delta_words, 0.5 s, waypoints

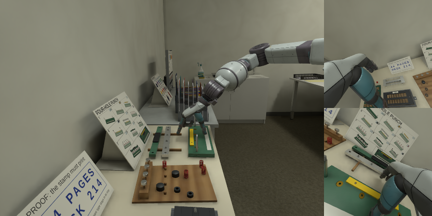R 141 424 1041, 1 100 2, -99 1 17, 84, tips 22 -13 152, 22 129 153, 8 53 95. L 110 -110 402, 0 100 0, 98 0 20, 119, tips 22 14 152, 30 -130 154, 6 -130 154. Camera 479, -1 26 96, 100 4 0

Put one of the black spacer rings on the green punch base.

R left 1 up 30 near 6 tipaway 0 close 14t500513502i499493501m500501498 L right 0
